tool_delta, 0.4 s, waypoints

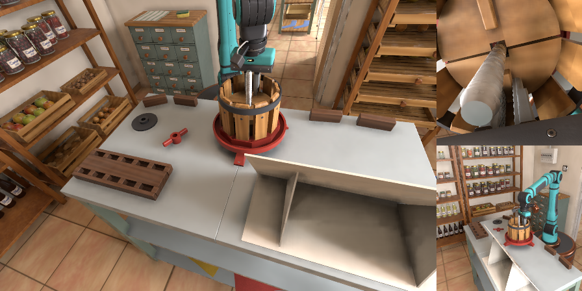R 65 365 548, 0 100 0, -95 0 31, 11. Camera 508, -8 74 67, 99 10 0

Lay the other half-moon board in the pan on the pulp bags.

R500500501500500500515
